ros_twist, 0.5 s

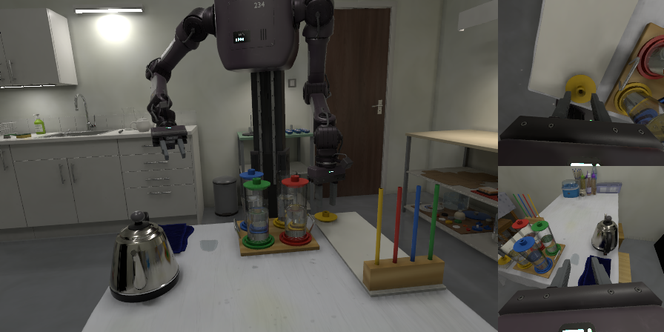R 397 -189 239, 65 54 -53, 64 -77 0, 40. L 274 263 65, 0 0 -100, 60 -80 0, 38. Base. Camera 1196 294 395, -93 -29 -22, -28 96 -4

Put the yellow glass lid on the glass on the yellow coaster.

right_twist: {linear: {x: 0.000, y: 0.000, z: 0.000}, angular: {x: 0.00, y: 0.00, z: 0.00}}
right_gripper: {position: 0.040}
left_twist: {linear: {x: -0.002, y: 0.001, z: -0.062}, angular: {x: 0.00, y: 0.00, z: 0.00}}
left_gripper: {position: 0.000}
cmd_vel: {linear: {x: 0.000, y: 0.000}, angular: {z: 0.000}}
